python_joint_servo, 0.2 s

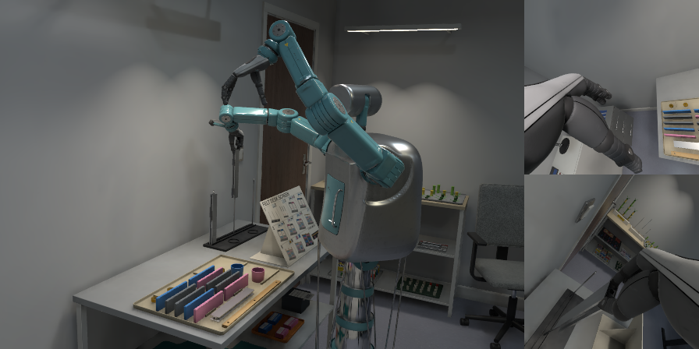R joints 130 57 -134 57 75 -111 118, 408 -647 434, -1 -8 -100, -67 -74 6, 3, tips 16 35 123, 17 60 124, 7 45 63. L joints 127 23 -59 66 74 -115 39, 478 184 705, 0 0 -100, -100 0 0, 96, tips 15 12 123, 21 -106 124, 4 -106 125. Torso joints 429. Base. Camera 661 1594 750, -17 -97 -18, -99 16 4
right.servo_j([2.266, 0.993, -2.330, 0.988, 1.315, -1.937, 2.058])
right.gripper.move(0.003)
right.move_thumb(0.016, 0.035, 0.123)
right.move_index(0.017, 0.060, 0.124)
right.move_middle(0.007, 0.045, 0.063)
left.servo_j([2.211, 0.404, -1.038, 1.152, 1.298, -2.013, 0.674])
left.gripper.move(0.096)
left.move_thumb(0.015, 0.012, 0.123)
left.move_index(0.021, -0.106, 0.124)
left.move_middle(0.004, -0.106, 0.125)
torso.move(0.429)
base.move(0.000, 0.000, 0.000)

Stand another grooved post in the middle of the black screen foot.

right.servo_j([2.168, 1.045, -2.305, 1.062, 1.315, -1.870, 2.154])
right.gripper.move(0.000)
right.move_thumb(0.019, 0.060, 0.112)
right.move_index(0.021, 0.033, 0.111)
left.servo_j([2.211, 0.405, -1.037, 1.153, 1.298, -2.014, 0.674])
